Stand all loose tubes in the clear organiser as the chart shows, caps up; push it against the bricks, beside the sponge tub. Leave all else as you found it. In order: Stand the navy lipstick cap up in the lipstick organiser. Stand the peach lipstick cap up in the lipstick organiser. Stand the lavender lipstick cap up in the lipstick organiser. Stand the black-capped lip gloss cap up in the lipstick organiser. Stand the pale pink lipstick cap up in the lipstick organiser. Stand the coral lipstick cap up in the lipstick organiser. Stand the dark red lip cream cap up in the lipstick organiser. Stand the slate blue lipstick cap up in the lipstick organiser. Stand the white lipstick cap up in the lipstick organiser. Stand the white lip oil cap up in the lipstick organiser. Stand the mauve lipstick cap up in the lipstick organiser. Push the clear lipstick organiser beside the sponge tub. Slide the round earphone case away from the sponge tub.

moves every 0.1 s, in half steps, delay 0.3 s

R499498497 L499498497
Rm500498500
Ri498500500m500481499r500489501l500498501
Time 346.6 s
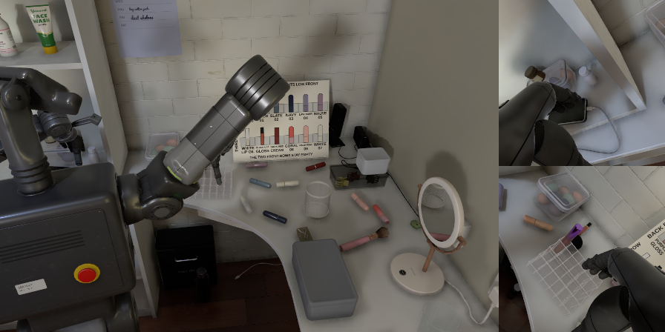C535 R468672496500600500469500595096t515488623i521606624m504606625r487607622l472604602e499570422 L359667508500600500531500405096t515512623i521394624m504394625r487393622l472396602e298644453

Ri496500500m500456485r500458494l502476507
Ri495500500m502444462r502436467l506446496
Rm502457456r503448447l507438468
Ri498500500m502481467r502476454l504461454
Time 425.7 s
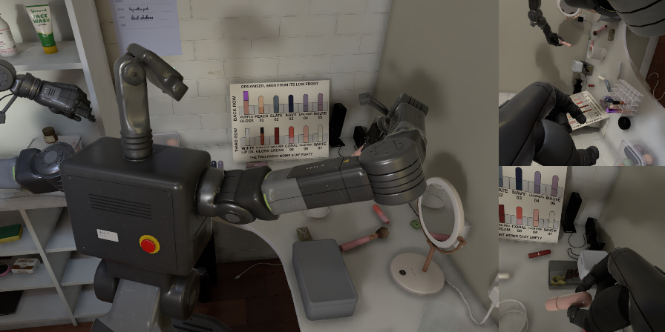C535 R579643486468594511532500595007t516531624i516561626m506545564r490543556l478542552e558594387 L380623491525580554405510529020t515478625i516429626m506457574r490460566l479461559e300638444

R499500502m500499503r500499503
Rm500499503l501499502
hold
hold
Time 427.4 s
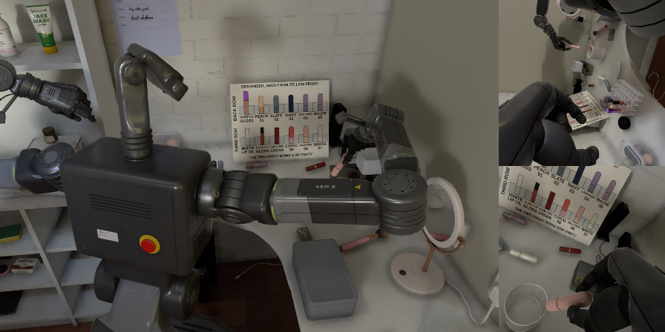C535 R565656490481598501499499600007t516531624i515562626m507544567r490542559l479541554e566614389 L380623491525580554405510529020t515478625i516429626m506457574r490460566l479461559e300638444

R423516539503460486500e515552562
R413510545506454485500e511540574
R403504549508450484500e509528579
R390500551511442483500e505520590
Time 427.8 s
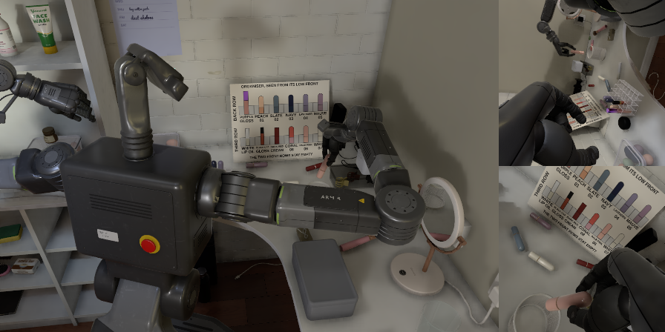C535 R554662496491600500476498597007t516531624i515562626m507544567r490542559l479541554e570629398 L380623491525580554405510529020t515478625i516429626m506457574r490460566l479461559e300638444

R378492549515436483500e498512598
R364484549517430484500e494500607
R359478542521426486500e486492610
R364474533522428489500e482484603
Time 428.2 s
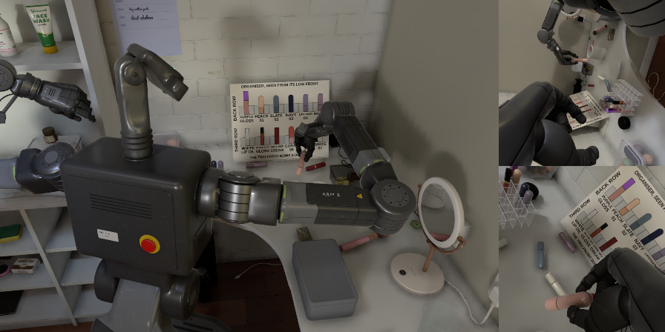C535 R535663505501600504445498583007t516531624i515562626m507544567r490542559l479541554e572636413 L380623492525580554405510529020t515478625i516429626m506457574r490460566l479461559e300638444

R374470522520434492500t501504499i501494498m500500501r500500501l500500501e480480591
R387474513518440496500t501505499i501493498e476480580
R405476509517450498500t501506499i501492498m500501499r500500499l500500499e478484563
R424482503513460500500t500504499i500496499e481488549
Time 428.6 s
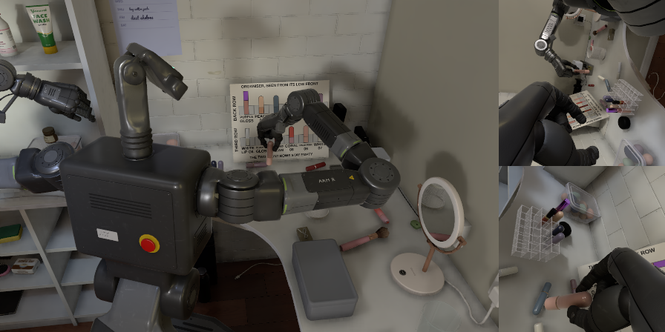C535 R509659514506598519412497548007t516531624i515562626m507544567r490542559l479541554e569635434 L380623492525580554405510529020t515478625i516429626m506457574r490460566l479461559e300637444

R444486500511468501500m500500499r500500499l501500500e482488538
R464490499506480501500m500500501r500500501e492492520
R483494498504490500500
hold
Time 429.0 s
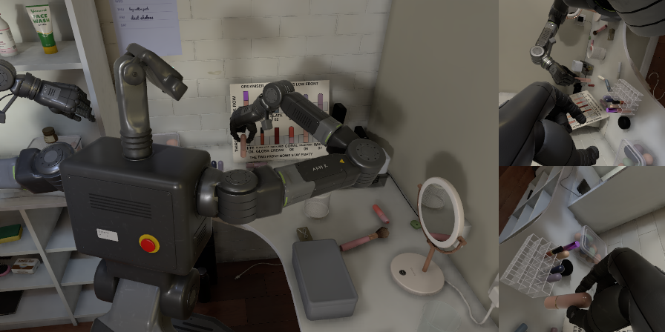C535 R489655516500595531401496513007t516530625i515561625m507544566r490542559l478541554e564631448 L380623492525580554405510529020t515478625i516429626m506457574r490460566l479461559e300638444

hold
hold
hold
hold
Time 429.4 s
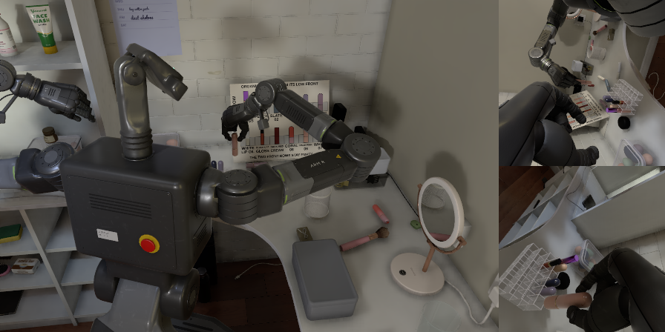C535 R484654516497594534400496503008t516530624i515561625m507544567r490542560l479541554e563630451 L380623492525580554405510529020t515478625i516429626m506457574r490460566l479461559e300638444

R496486503
R489478503
R469498511
R455532517497500501500
R447556520496500500500
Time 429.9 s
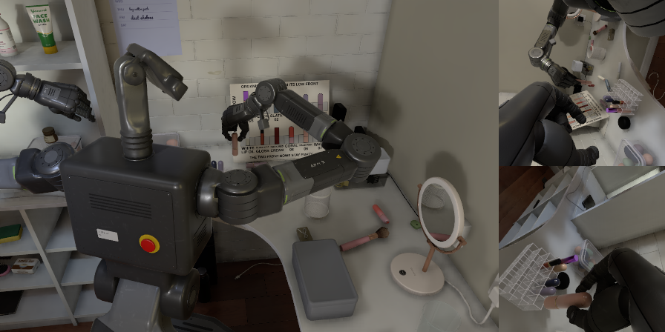C535 R484653516497594534400496503008t516530624i515561625m507544567r490542560l479541554e563630451 L380623492525580554405510529020t515478625i516429626m506457574r490460566l479461559e300638444

R453558516
R462550512
R473536509500500500500
R487518504
